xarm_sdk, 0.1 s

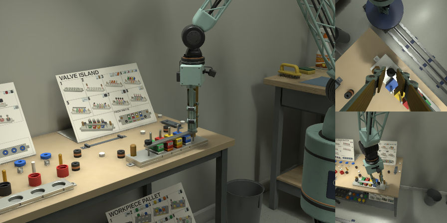R 184 -586 98, 0 0 -100, 100 3 0, 37. Base. Camera 1758 -305 621, -93 -23 -28, -23 97 -2
arm.set_servo_cartesian([183.5, -585.5, 97.9, 179.9, 0.1, 91.7])
arm.set_gripper_position(180)
base.move(0.0, 0.0, 0.0)

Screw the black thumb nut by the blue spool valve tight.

arm.set_servo_cartesian([183.5, -585.4, 97.8, 179.9, 0.1, 91.9])
arm.set_gripper_position(2)
